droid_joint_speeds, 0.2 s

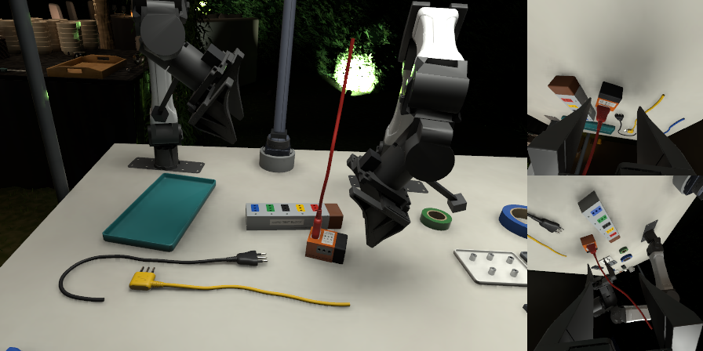R joints 21 5 86 72 38 -52, 318 -76 217, -13 80 -58, -97 2 25, 75. L joints 13 18 93 67 62 -81, 394 180 79, -8 -47 -88, 100 -8 -4, 75. Camera 914 16 423, -89 -5 -45, -8 100 5

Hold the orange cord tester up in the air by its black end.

[0.09, 0.04, -0.06, 0.01, -0.12, -0.14, 0.00, 0.04, 0.08, 0.00, 0.08, -0.14, -0.52, 0.00]
